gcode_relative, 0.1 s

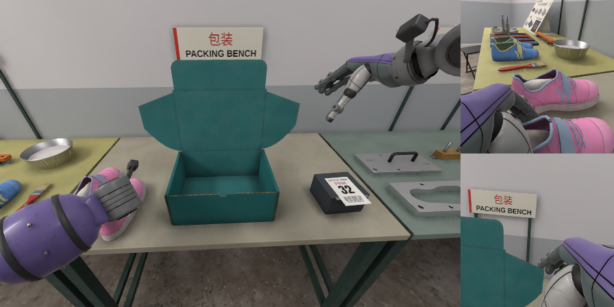R 606 -216 346, 28 50 -82, 96 -12 26, 96, tips 15 -12 123, 21 106 124, 4 106 125, -13 107 122. L 574 323 50, 58 0 -82, 0 -100 0, 82, tips 15 2 125, 21 -95 126, 4 -95 125, -12 -96 122. Base. Head 0 33. Camera 174 0 486, 84 0 -55, 0 -100 0

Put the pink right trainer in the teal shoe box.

T1 G91 G1 X4.6 Y-7.6 Z-2.1 A-1.3 B-0.4 C0.1 S96.0
T2 G91 G1 X0.0 Y0.0 Z0.0 A0.0 B0.0 C0.0 S81.7
